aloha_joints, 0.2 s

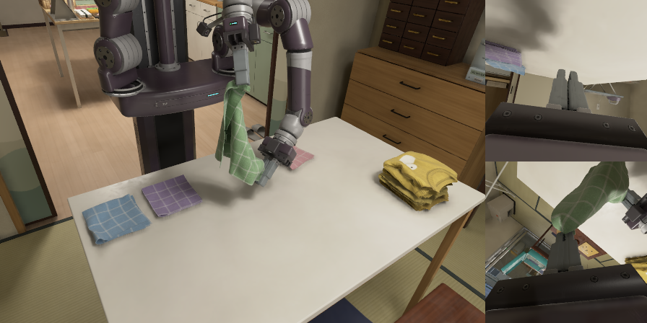R joints -35 9 7 100 144 -50 -170, 468 -23 1164, 51 -19 -84, -58 64 -50, 2. L joints 3 46 26 97 95 48 -166, 474 48 860, 23 -73 -65, 95 30 0, 6. Torso joints 717. Base. Camera 1063 -414 1420, -69 47 -56, 54 84 4
[0.056, 0.809, 0.454, 1.688, 1.655, 0.833, -2.894, 0.07, -0.619, 0.155, 0.119, 1.754, 2.509, -0.870, -2.969, 0.02, 0.717, 0.000, 0.000, 0.000]

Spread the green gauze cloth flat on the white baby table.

[0.110, 0.769, 0.420, 1.715, 1.536, 0.802, -2.812, 0.04, -0.594, 0.144, 0.131, 1.777, 2.509, -0.838, -2.947, 0.00, 0.717, 0.000, 0.000, 0.000]
